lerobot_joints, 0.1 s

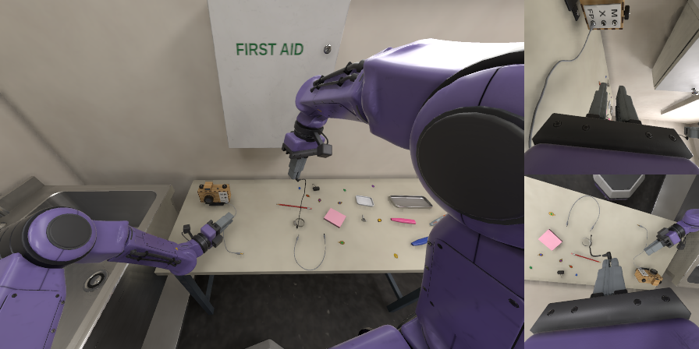R joints 167 -14 -11 100 49 -86 0, 480 -224 353, 1 13 -99, -14 98 13, 3. L joints 106 5 19 98 -70 72 -127, 567 -12 94, 62 -77 -13, -6 -22 97, 20. Torso joints 762. Base. Head -16 41. Camera 131 -24 686, 73 -21 -65, -28 -96 0
{"right_j1.pos": 167.0, "right_j2.pos": -13.9, "right_j3.pos": -11.1, "right_j4.pos": 100.0, "right_j5.pos": 49.4, "right_j6.pos": -85.5, "right_j7.pos": 0.4, "right_grip.pos": 3, "left_j1.pos": 105.7, "left_j2.pos": 4.7, "left_j3.pos": 19.5, "left_j4.pos": 97.5, "left_j5.pos": -69.6, "left_j6.pos": 72.0, "left_j7.pos": -126.8, "left_grip.pos": 21, "t1.pos": 761.7, "forward.pos": 0.0, "left.pos": 0.0, "turn_left.pos": 0.0, "pan.pos": -16.3, "tilt.pos": 40.8}

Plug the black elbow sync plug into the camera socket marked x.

{"right_j1.pos": 161.5, "right_j2.pos": -12.4, "right_j3.pos": -3.6, "right_j4.pos": 92.0, "right_j5.pos": 47.0, "right_j6.pos": -83.2, "right_j7.pos": 14.0, "right_grip.pos": 0, "left_j1.pos": 105.3, "left_j2.pos": 5.1, "left_j3.pos": 20.0, "left_j4.pos": 97.6, "left_j5.pos": -70.3, "left_j6.pos": 73.1, "left_j7.pos": -126.1, "left_grip.pos": 21, "t1.pos": 761.4, "forward.pos": 0.1, "left.pos": 0.0, "turn_left.pos": 0.0, "pan.pos": -16.3, "tilt.pos": 40.8}
